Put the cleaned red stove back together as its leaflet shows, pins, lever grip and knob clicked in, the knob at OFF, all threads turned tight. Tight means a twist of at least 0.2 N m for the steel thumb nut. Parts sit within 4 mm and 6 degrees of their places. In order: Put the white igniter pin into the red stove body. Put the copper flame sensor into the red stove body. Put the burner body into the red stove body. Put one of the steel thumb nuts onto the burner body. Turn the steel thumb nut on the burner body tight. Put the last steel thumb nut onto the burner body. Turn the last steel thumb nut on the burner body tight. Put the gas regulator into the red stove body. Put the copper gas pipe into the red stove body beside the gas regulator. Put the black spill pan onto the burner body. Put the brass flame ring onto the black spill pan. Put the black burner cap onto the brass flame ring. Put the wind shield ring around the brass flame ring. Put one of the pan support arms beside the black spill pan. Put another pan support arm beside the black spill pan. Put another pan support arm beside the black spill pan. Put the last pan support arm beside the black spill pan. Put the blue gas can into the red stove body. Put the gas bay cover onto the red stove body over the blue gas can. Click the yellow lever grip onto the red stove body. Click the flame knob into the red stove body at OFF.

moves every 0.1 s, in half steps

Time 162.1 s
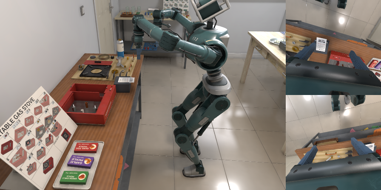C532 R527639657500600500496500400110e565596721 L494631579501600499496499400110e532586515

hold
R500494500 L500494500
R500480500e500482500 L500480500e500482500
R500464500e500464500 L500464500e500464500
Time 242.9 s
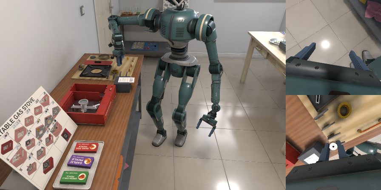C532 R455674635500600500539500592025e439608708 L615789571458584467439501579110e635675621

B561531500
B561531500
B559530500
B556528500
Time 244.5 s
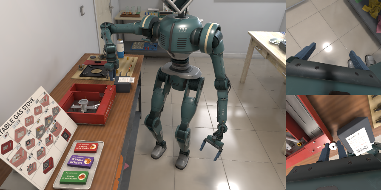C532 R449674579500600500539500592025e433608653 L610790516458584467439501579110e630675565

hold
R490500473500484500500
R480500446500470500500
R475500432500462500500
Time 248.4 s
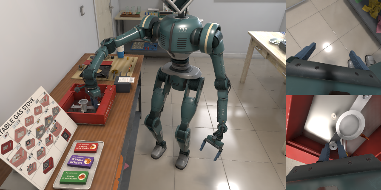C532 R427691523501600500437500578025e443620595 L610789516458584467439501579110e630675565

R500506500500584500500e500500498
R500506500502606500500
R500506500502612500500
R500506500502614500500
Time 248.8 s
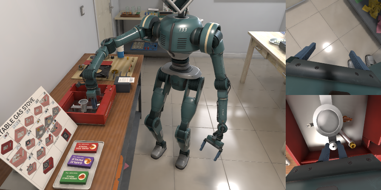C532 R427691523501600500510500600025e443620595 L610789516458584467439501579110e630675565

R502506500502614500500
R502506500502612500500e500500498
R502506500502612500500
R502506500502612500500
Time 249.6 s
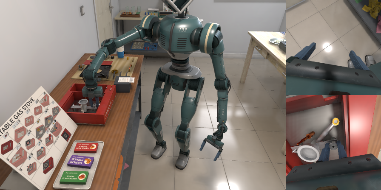C532 R427691523501600500600499497025e443622595 L610789516458584467439501579110e630675565

R502506499502614500500
R502506499502612500500
R502506499500612500500e500502498
R500506498500612500500
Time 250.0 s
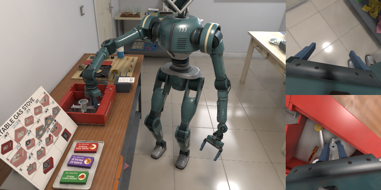C532 R427691523501600500567499425025e443623595 L610789516458584467439501579110e630675566

R500506498502612500500
R500504498501612502500
R500504498501612502500
R500504498500612500500e500502498
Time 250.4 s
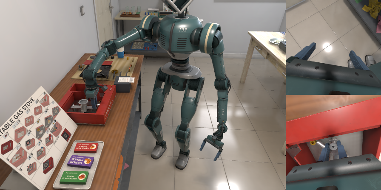C532 R427691523501600500483501401025e444624595 L610789516458584467439501579110e630675565

R500504498500614500500
R500504498502614500500
R500504498502612500500
R500504498502612500500
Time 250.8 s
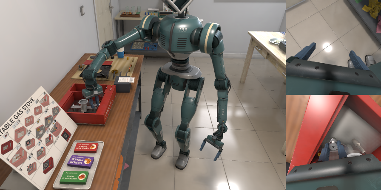C532 R427691523501600501417501444025e444625595 L610789516458584467439501579110e630675565

R499504498500606500500e501500496
R499504498500568500500
R499504498500526500500
hold
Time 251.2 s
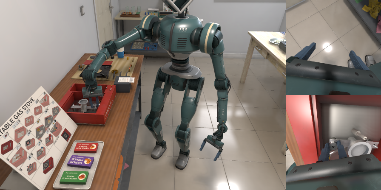C532 R427691523501600501402502481025e444624595 L610789516458584467439501579110e630675565

hold
R499504498500502500510
R499504498500502500509
R500504500500500500500
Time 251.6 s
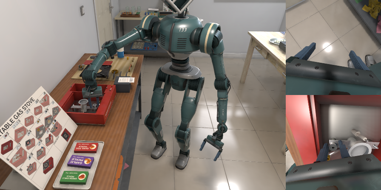C532 R427692523501600501402502482034e444625595 L610789516458584467439501579110e630675565

hold
R500500502500476500500
R500498500500436500500
R500498500500404500500
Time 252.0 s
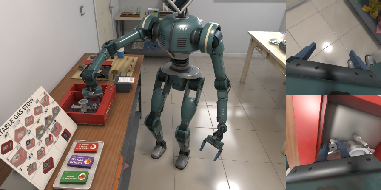C532 R427692523501600501412501453034e444625595 L610789516458584467439501579110e630675565

R500498500498392500500
R500500500498392500500
R500500500500392500500e498492500
R500500500500392500500
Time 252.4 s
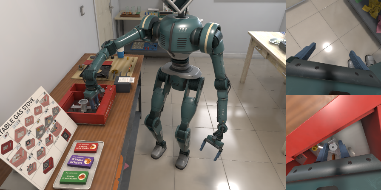C532 R427691523500600500471500404034e444624595 L610789516458584467439501579110e630675565

R500500500500392500500
R502500500500392498500
R500500500500392500500
R500500500500392500500e496490499
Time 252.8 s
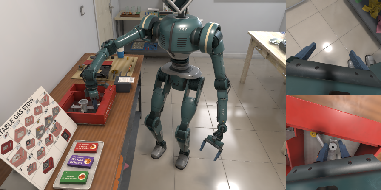C532 R427692523500600500546500411034e444623595 L610789516458584467439501579110e630675565

R500500500500392500500
R500498500500392500500
R500500500500392500500
R500500500500392500500
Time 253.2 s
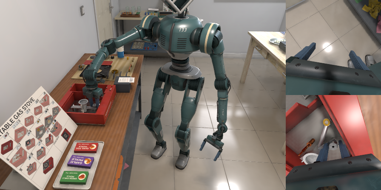C532 R427691523500600500595500470034e443622596 L610789516458584467439501579110e630675565

R500500500500392500500
R500500500500392500500e498492500
R500500500502392500500
R500498500500390500500
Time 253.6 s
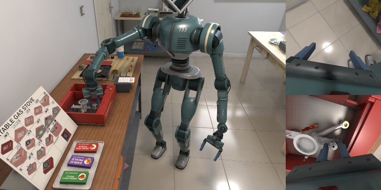C532 R427691523500600500589500546034e443621595 L610789516458584467439501579110e630675565

R500500500500390500500
R500500500500392500500
R500500500500392500500e498494500
R500498500500392500500
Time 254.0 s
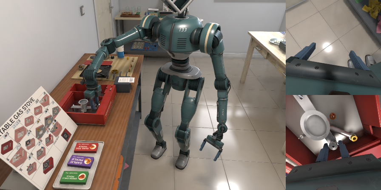C532 R427691523500600500530500595034e443621596 L610789516458584467439501579110e630675565

R500498500500392500500
R502500500502392500500
R500500500501392502500e499492498
R500500500500416500500
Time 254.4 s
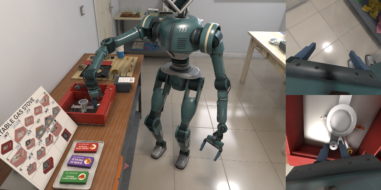C532 R427691523500600500455500589034e443620595 L610789516458584467439501579110e630675565

R500500500500456500500
hold
hold
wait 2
R500500500500500500467
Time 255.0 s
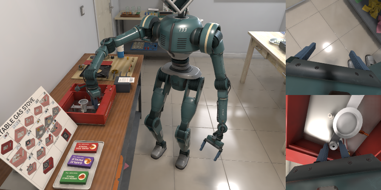C532 R427691523500600500446500584034e442620595 L610789516458584467439501579110e630675565

hold
hold
hold
R500500498500508500500
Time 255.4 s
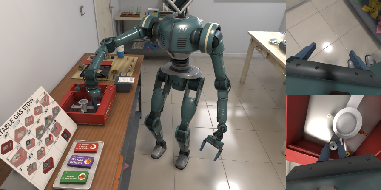C532 R427691523500600500446500584025e442620595 L610789516458584467439501579110e630675565

R500500498498544500500
R500500498498584500500
R500500498498604500500
R500500498498608500500e500500500
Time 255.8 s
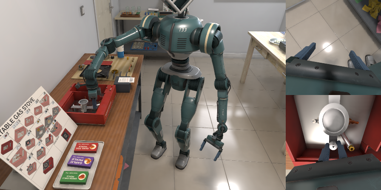C532 R427691523500600500492500600025e443621595 L610789516458584467439501579110e630675565

R500500498498610500500
R500500498498610500500
R500500498498610501500
R500500498498610501500e499500504
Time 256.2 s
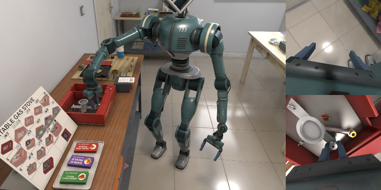C532 R427691523500600500566500575025e443621595 L610789516458584467439501579110e630675565

R500500500498608501500
R500500500498608501500
R500500500498608501500
R500500500498610501500e499502506
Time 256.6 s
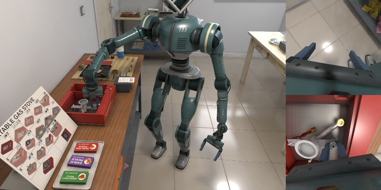C532 R427691523500600500600500507025e443622595 L610789516458584467439501579110e630675565

R500500500498610501500
R500500500498610501500
R500500500498608500500
R500500500498610500500e499500498
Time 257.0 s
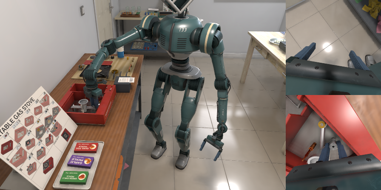C532 R427691523500600500575500434025e443623596 L610789516458584467439501579110e630675565

R502500499500610500500
R502500499498610500500
R502500499498608500500
R502500499498608500500
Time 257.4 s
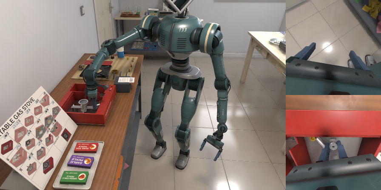C532 R427691523500600500506500400025e443624596 L610789516458584467439501579110e630675565

R502500499498610500500e500502502
R500500498498610500500
R500500498498608501500
R500500498498608501500
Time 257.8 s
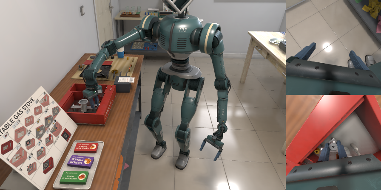C532 R427691523500600500433500426025e444624596 L610789516458584467439501579110e630675566

R500500498498610501500e500502502
R500500498498602501500
R500500498498566501500
hold
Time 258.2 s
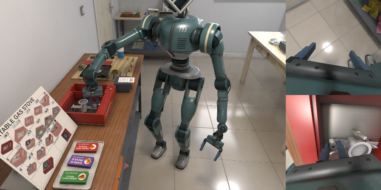C532 R427691523500600500402500480025e444625596 L610789516458584467439501579110e630675565

hold
hold
R500500498498500501510
R500500498498500501509
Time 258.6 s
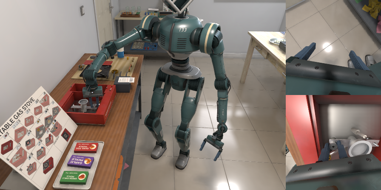C532 R427691523500600500401500485030e444625596 L610789516458584467439501579110e630675565

hold
hold
R500500500500476500500
R500500500502434500500
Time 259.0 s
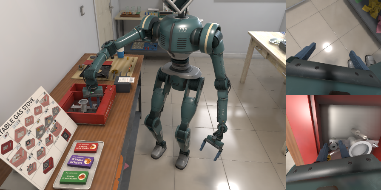C532 R427691523500600499402500479034e444625596 L610789516458584467439501579110e630675565

R500500500502402500500
R500500500502390500500e498490500
R500500500500390500500
R500500500500390500500
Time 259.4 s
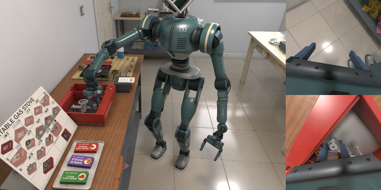C532 R427691523499600499442499419034e443624596 L610789516458584467439501579110e630675565

R500502500502390500500
R500500500502390500500
R500498500502392499500e499490496
R500500500502392499500
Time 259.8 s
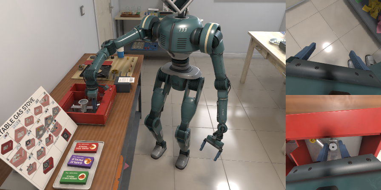C532 R427691523500600500517500402034e443623596 L610789516458584467439501579110e630675565

R500500500500390500500
R500500500500390500500
R500500502500390500500
R500500500502390500500e499492498
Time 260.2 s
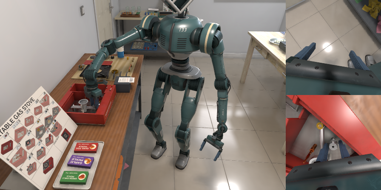C532 R427691523500600499582500443034e443623596 L610789516458584467439501579110e630675565

R500500500502390500500
R500500498500392500500
R500500500500390500500
R500500500502390500500
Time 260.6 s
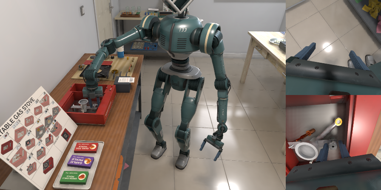C532 R427691523500600499598500519034e443622596 L610789516458584467439501579110e630675566

R500500500502390500500e499490494
R500500500502390500500
R498498500500390500500
R500500500500392500500
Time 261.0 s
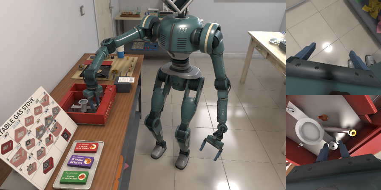C532 R427691523500600500555500584034e443621595 L610789516458584467439501579110e630675565

R500500500500392500500
R500502500502390500500
R500500502502390500500e499492498
R500500500502390500500
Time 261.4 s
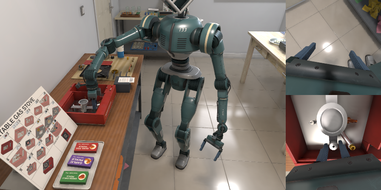C532 R427692523500600500489500599034e443620595 L610789516458584467439501579110e630675565

R500498500500414500500
R500500500500456500500
R500500500
hold
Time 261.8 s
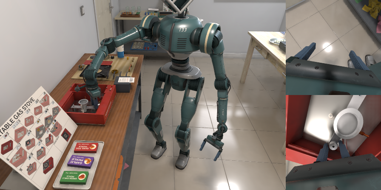C532 R427691523500600500443500582034e442620595 L610789516458584467439501579110e630675565

hold
hold
R500500500500500500466
hold
hold
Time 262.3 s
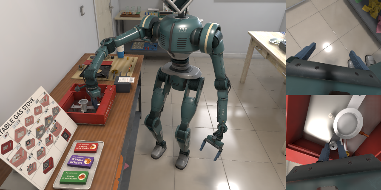C532 R427691523500600500444500583025e442620595 L610789516458584467439501579110e630675565

hold
R500500498500508500500
R500500498498544500500
R500500498498584500500
